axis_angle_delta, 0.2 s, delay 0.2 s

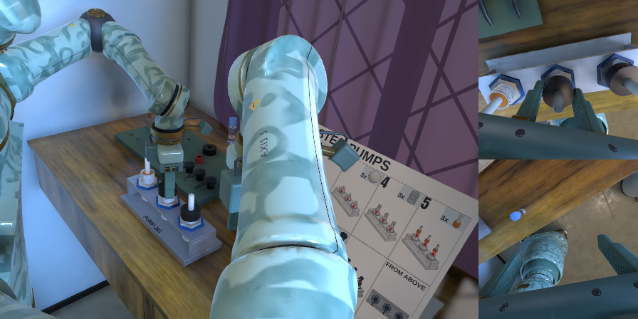R 441 -234 283, 0 0 -100, 0 -100 0, 110. L 440 185 104, -1 1 -100, -10 -99 -1, 41. Base. Camera 259 -546 614, 37 78 -50, 92 -39 8

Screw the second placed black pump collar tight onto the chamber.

right position: 0.1 0.0 0.0
left position: 0.0 0.0 -0.4; rotation: -0.01 0.00 -1.00 53.7; gripper: 3.5
base: 0.0 0.0 0.0
